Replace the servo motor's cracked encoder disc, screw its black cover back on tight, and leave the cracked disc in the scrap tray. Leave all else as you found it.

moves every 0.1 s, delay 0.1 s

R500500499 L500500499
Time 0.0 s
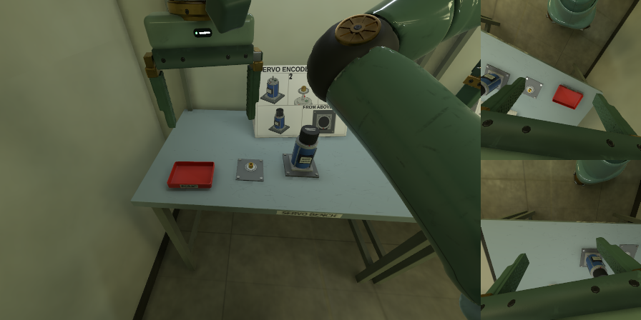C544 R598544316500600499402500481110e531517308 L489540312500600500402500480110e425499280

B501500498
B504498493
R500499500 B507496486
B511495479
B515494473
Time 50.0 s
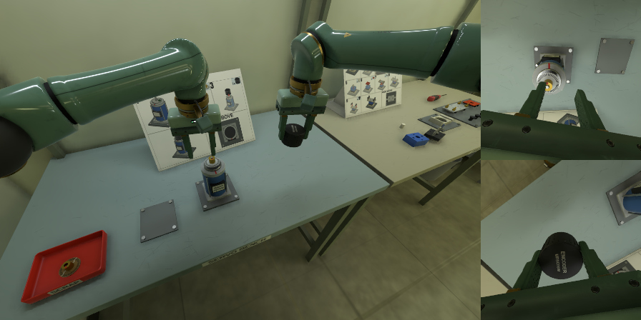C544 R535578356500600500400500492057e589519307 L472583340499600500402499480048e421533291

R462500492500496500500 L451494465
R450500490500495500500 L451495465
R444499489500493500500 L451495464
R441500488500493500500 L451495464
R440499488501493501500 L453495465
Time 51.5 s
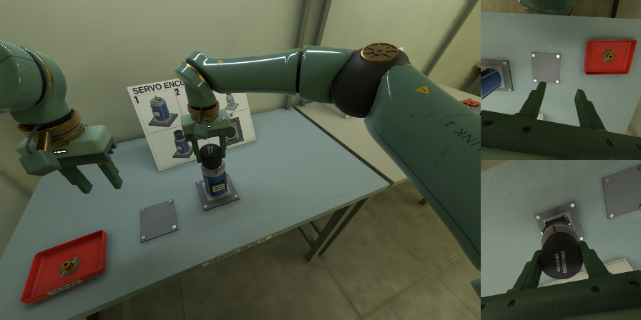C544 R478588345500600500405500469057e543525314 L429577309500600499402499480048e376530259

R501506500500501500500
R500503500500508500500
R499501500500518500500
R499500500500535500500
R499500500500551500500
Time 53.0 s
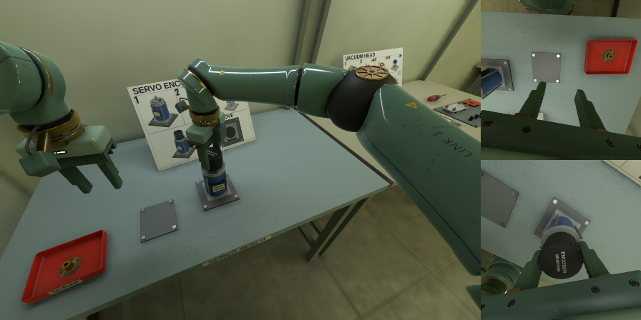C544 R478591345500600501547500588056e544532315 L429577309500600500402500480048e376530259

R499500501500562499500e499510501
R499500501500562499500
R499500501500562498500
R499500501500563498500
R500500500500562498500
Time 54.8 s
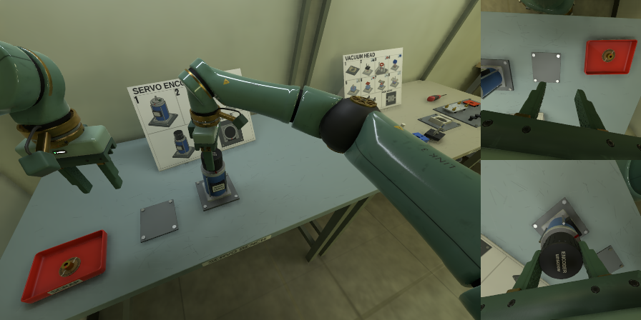C544 R479591345500600502497502400056e545543316 L429577309500600500402500480048e376532260

hold
hold
R498500500498492500514
R498500500498482500513
R498500499498464500500
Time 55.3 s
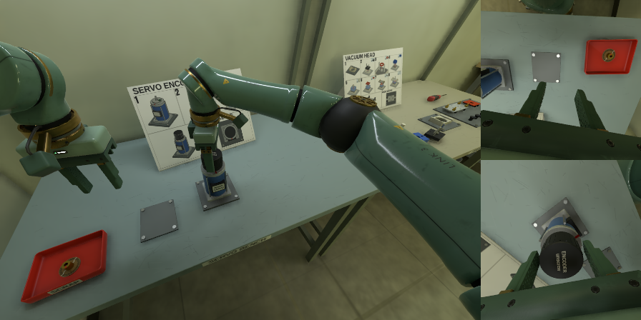C544 R478591345499600501504501400070e545543316 L429577309500600500402500480048e376532260

R500499499499448500500
R501498499500440501500
R500499499500438501500
R500499500499439501500
R500499500499439501500
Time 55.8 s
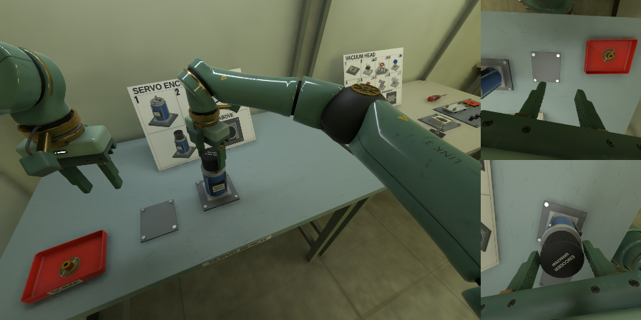C544 R478591345500600501584500446069e545538316 L429577309500600500402500480048e376532260

R501499500500438501500
R501500499500438502500
R500499499500439502500
R500499499500439501500
R500499500500438501500e500495499
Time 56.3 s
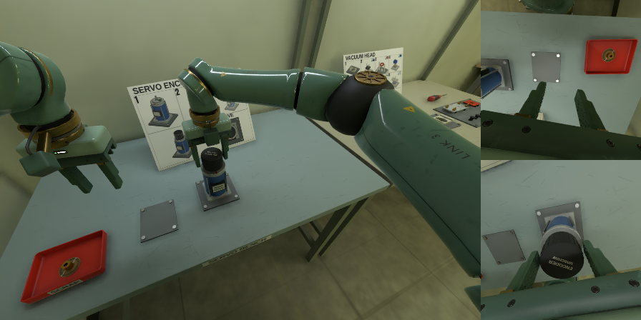C544 R478591345500600500585500552069e545534315 L429577309500600500402500480048e376532260

R500499500500438501500
R500500499499439501500
R500500499500438501500
R500499500500438501500
R501499499500439501500
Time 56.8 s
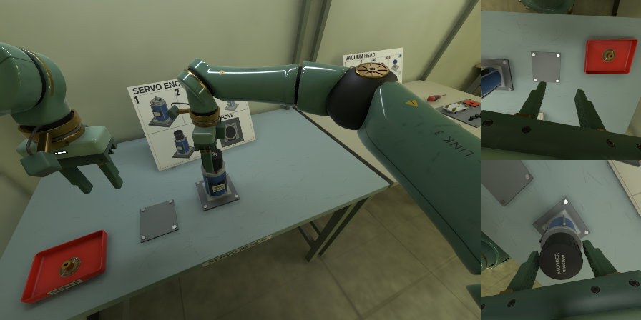C544 R478591345500600501490499599069e544531315 L429578309500600500402500480048e376532260

R500499499500439501500
R500499500500438501500
R500499500499438500500
R500500499499439500500
R500500499500439501500
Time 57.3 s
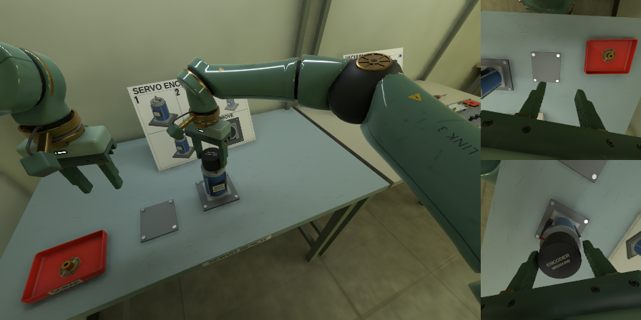C544 R478591345500600500406500534069e543528314 L429578309500600500402500480048e376532260

R501499500500444501476
R501499500500471500500
R500499499500503500500e501504501
R499499499500533500500
R499499499500553500500
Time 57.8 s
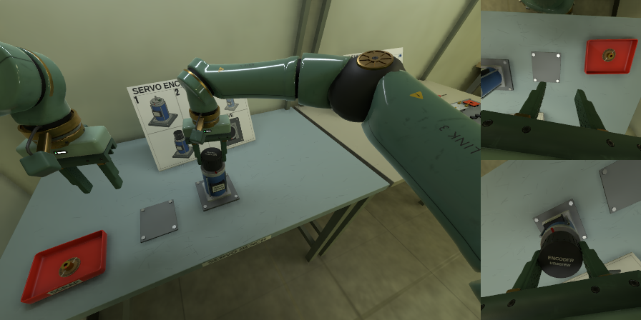C544 R478591345500600501401500486057e543527314 L429577309500600500402500480048e376532259

R499499499500561499500
R499499499500563499500
R499499499500563499500
R499499499500563498500
R498499499500562498500
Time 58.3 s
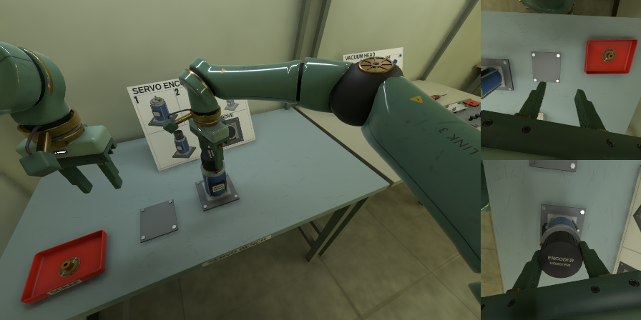C544 R479591345499600501442499581057e545529315 L429577309500600500402500480048e376532260

R498499499500562498500
R498499500499563498500e497508500
R498499500499562499500
R498499500500562499500
R498499500500563499500
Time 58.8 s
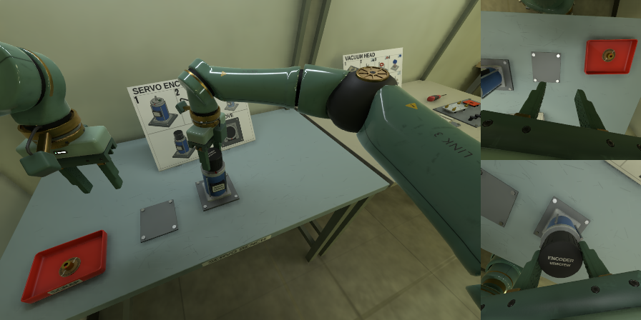C544 R479591345500600501547499588057e545532315 L429577309500600500402500480048e376532260

R498500500500563499500
R498500501500563499500
R498500501500562498500
R499500501500562498500
R499500501500562498500e497510500
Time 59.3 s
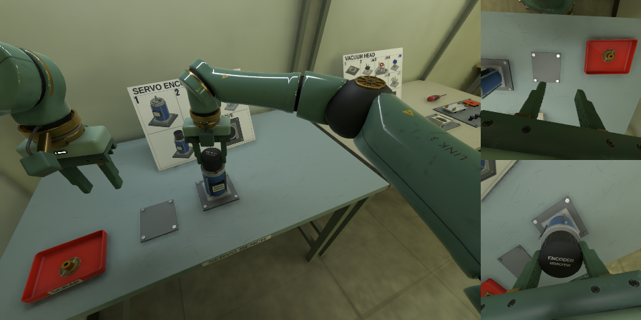C544 R478591345499600501600501496057e545536316 L429577309500600500402500480048e376532260

R499500501500563498500
R499500501499563498500
R499500501499563498500
R499500500499563498500
R500500500499558498500
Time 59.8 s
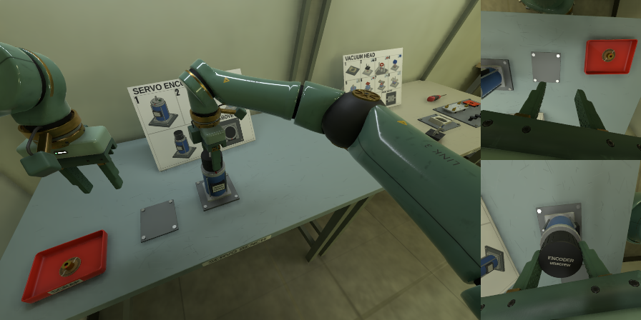C544 R478591345498600502540502408057e545541316 L429578309500600500402500480048e376532260

R500500500498537498500
R500500500498515498500
R500500500498504499500
hold
hold
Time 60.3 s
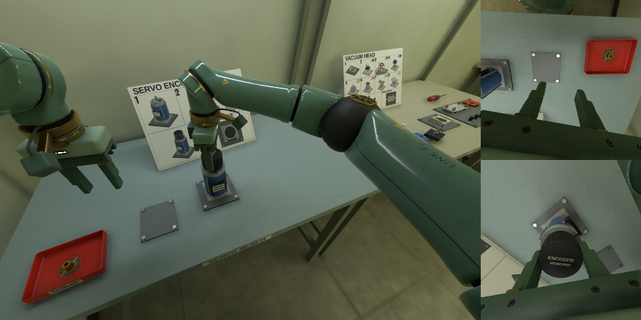C544 R478591345499600502497502400057e545543316 L429578309500600500402500480048e376532260

R500500500498493499515
R500500500498482499512
R500500500498464500500
R500499499499449501500
R501499499499441501500
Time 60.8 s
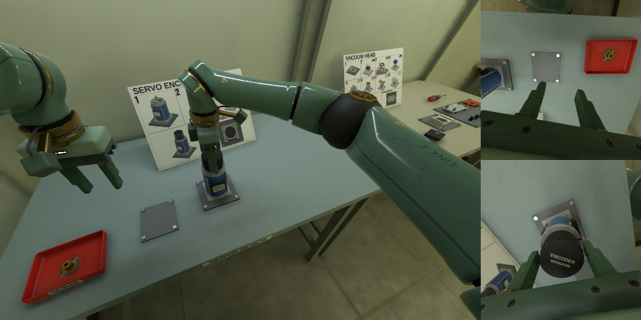C544 R478591345500600501533501406069e545541316 L429578309500600500402500480048e376532259

R501499499500438501500e501494500
R500499499500438501500
R500500500500438501500
R500499500500439501500
R500499499500439501500
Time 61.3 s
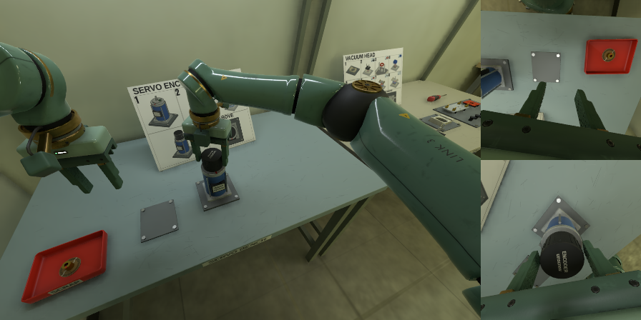C544 R478592345500600501599500489069e545537316 L429578309500600500402500480048e376532260

R500499499500439501500
R500499500499438501500
R500499500499439501500
R500499499500438501500
R500500499500438501500
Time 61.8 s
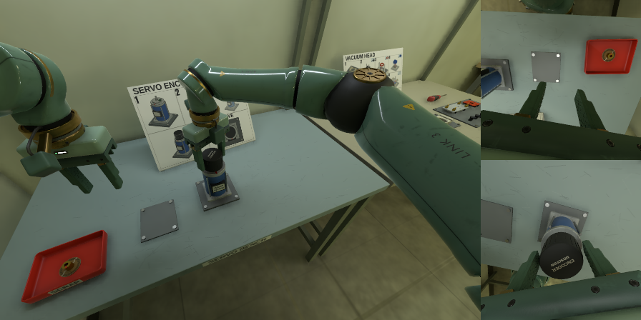C544 R478591345500600500554500584069e544533315 L429578309500600500402500480048e376532260

R501500499500439501500
R500499500500439501500
R500499500500438501500e500499500
R500499499499439501500
R501500499499439501500
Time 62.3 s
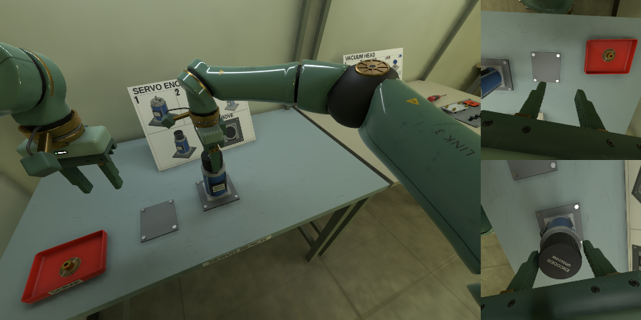C544 R478591345500600501448499585069e544530315 L429578309500600500402500480048e376532260

R500499500500439501500
R500499499500438501500
R500499499500438501500
R501500499499443500476
R500499500500471500500
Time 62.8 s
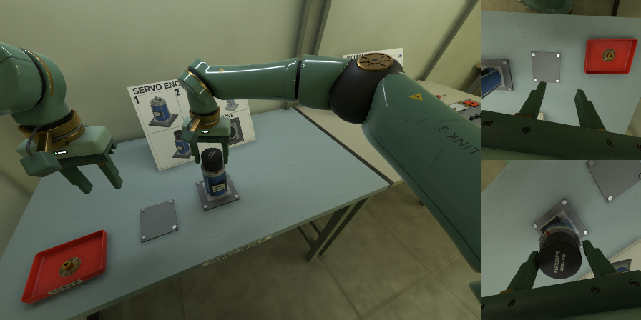C544 R478592345500600501400500491069e544528314 L429578309500600500402500480048e376532260

R500499500500504500500
R499499500500533500500
R499499500500552500500
R499499500501561499500
R499499500501563499500
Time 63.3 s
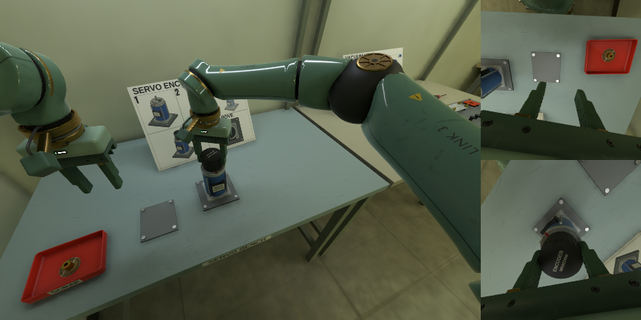C544 R478592345499600500404499527057e544528314 L429577309500600500402500480048e376532260

R499499500500563498500
R499499500500563498500e498508501
R499499500500563498500
R499499500500563499500
R499499500500563499500
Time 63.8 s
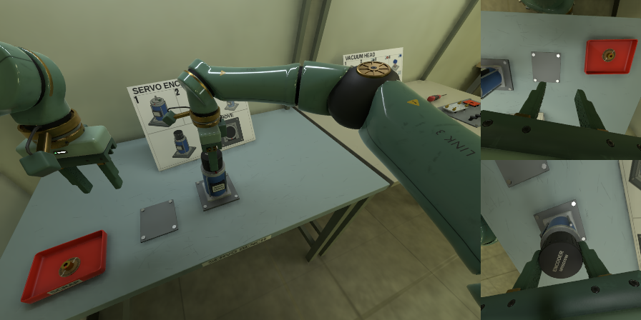C544 R479591345500600501482499598057e544530315 L429577309500600500402500480048e376532260

R499499500500563499500
R499499500500563499500
R499499500500563499500
R499499500500563499500
R499499500500563499500
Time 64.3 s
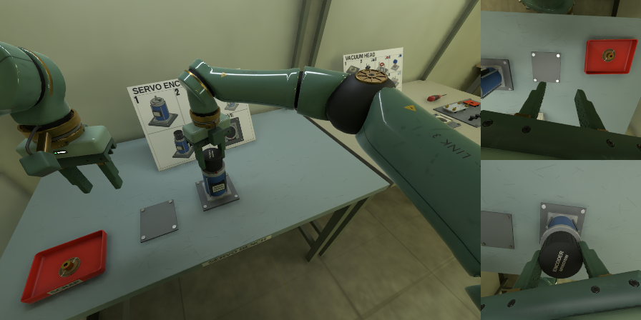C544 R478591345500600500581500559057e545533315 L429577309500600500402500480048e376532260

R499499500500562498500
R499499500500563498500e497510500
R499499500500563498500
R499499500500563498500
R499499500500563497500
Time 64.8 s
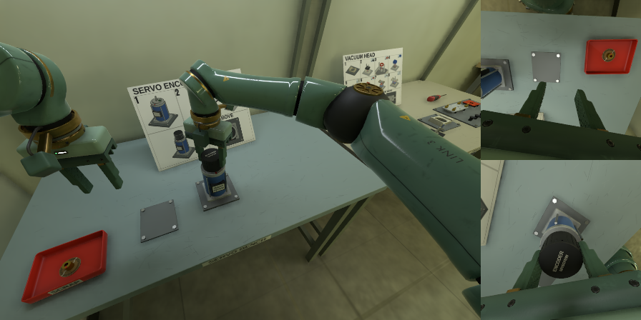C544 R478592345498600501589502454056e545538316 L429578309500600500402500480048e376532260

R499499500499563497500
R499499500499562498500
R499499500499559499500
R499499500499538499500
R499499500499515499500
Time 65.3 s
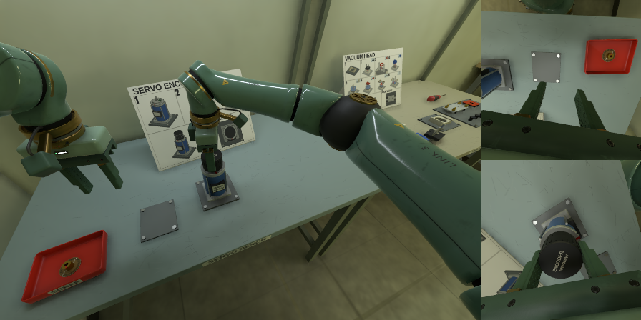C544 R478592345500600502502502400056e545542316 L429578309500600500402500480048e376532260

hold
hold
R499499500499493500515
R499499500499483500512
R499499500498465500500
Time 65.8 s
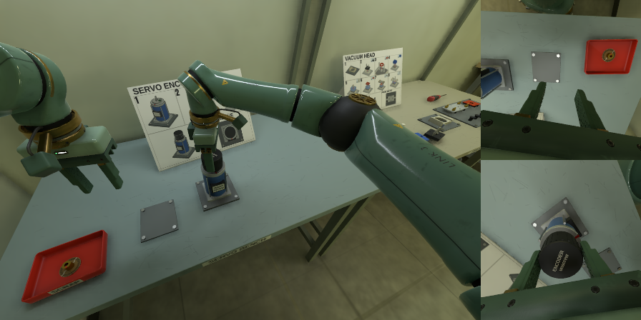C544 R478592345500600501505501400071e545542316 L429578309500600500402500480048e376532260

R500499499499449501500
R501499499499441501500
R501500499500439501500e502495500
R500499500500438501500
R500499500499438501500
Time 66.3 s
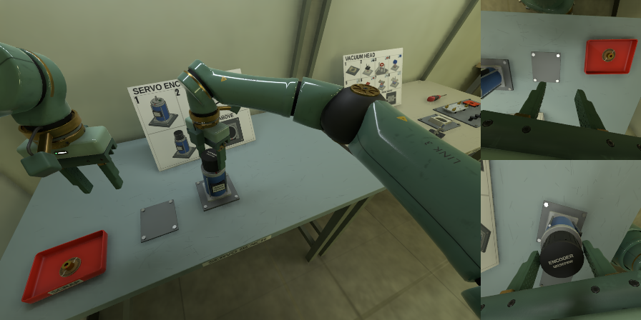C544 R478592345500600501584500446068e545538316 L429578309500600500402500480048e376532260

R500499500500438501500
R500500499500439501500
R501499499500439501500
R500499500499438501500
R500499500499438501500
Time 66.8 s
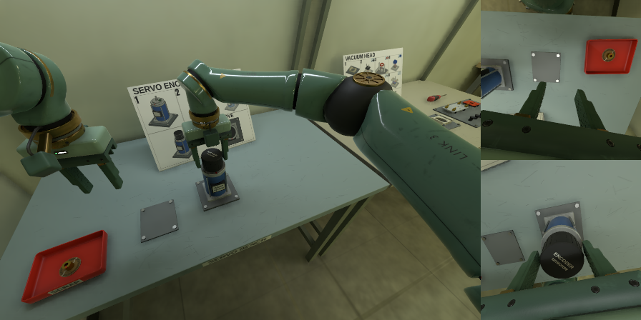C544 R478592345500600501585499552068e544534315 L429578309500600500402500480048e376532260

R500499500500438501500
R500499499500439502500
R501500499499439501500
R501499499500439501500
R500499500500438501500
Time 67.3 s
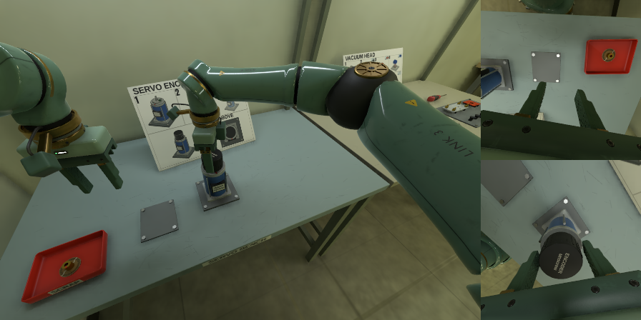C544 R478592345500600500490500599068e544531315 L429578309500600500402500480048e376532260

R500499499499438501500e499499500
R500500499499438501500
R500500500500439501500
R500499500500439501500
R500499499500438501500
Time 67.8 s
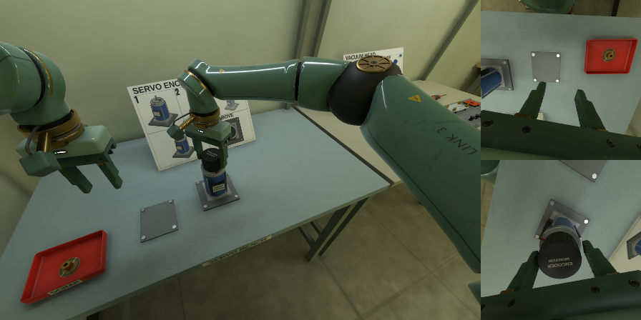C544 R478591345500600501406500535068e544528314 L429577309500600500402500480048e376532259

R500499499500443501476
R501499500500471500500
R499500499500504500500
R499500499500534500500
R499500499500552499500
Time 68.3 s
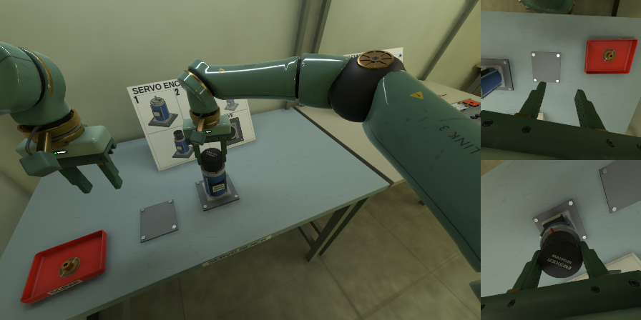C544 R478592345500600501401500486057e544527314 L429577309500600500402500480048e376532260

R499500499500561499500
R499500499500562499500
R499500499500563499500
R499500499500562498500e497507501
R498500499499562498500
